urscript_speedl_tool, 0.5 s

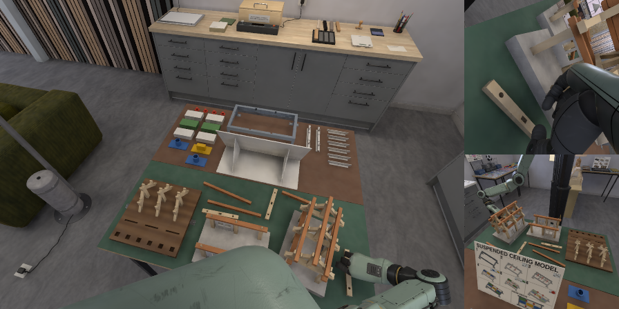R 448 928 229, 7 91 40, -97 -4 26, 15, tips 22 32 128, 23 81 130, 8 52 89, -13 48 80. Base. Head 72 50. Camera 948, 0 76 65, 100 0 0

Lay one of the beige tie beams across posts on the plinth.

speedl(in_tool([0.030, 0.000, 0.062, 0.01, 0.00, -0.01]), a=5)
rq_move(221)
set_thumb([0.000, 0.000, 0.000])
set_index([0.000, 0.000, 0.000])
set_middle([0.000, 0.000, 0.000])
set_ring([0.000, 0.000, 0.000])
set_base([0.000, 0.000, 0.000])
set_head([0.00, 0.00])
